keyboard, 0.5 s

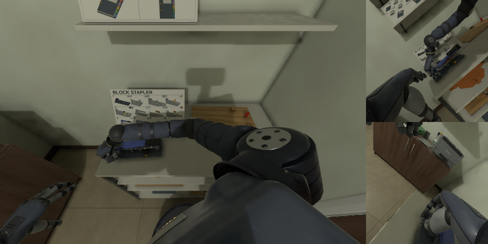R -369 609 269, 0 100 0, -100 0 -8, 6, tips 16 32 124, 16 61 125, 7 45 62, -10 43 56, -22 42 50. L -414 511 60, 7 91 42, -15 42 -89, 96, tips 15 12 123, 21 -106 124, 4 -106 125, -13 -107 122, -28 -104 102. Base. Head -41 49. Camera 1468, 0 76 65, 100 0 0

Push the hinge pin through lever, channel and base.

R> w7 x6
